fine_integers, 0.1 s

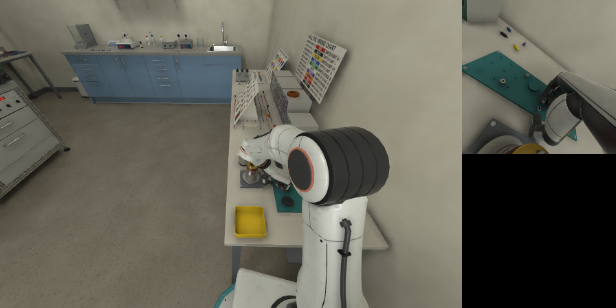R 568 73 4, 2 -4 -100, 20 -98 4, 15, tips 24 41 155, 24 92 156, 9 62 105, -14 57 94, -30 56 85. Camera 22 176 682, 72 17 -68, 23 -97 0
56783,7316,359,30851,3080,227,1496,2405,4074,15462,2430,9237,15649,866,6163,10495,-1370,5690,9369,-2999,5574,8475

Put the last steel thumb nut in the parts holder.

56776,7397,1533,30870,3085,210,1500,2400,4041,15490,2401,9145,15667,850,6201,10449,-1447,5697,9305,-3051,5550,8423
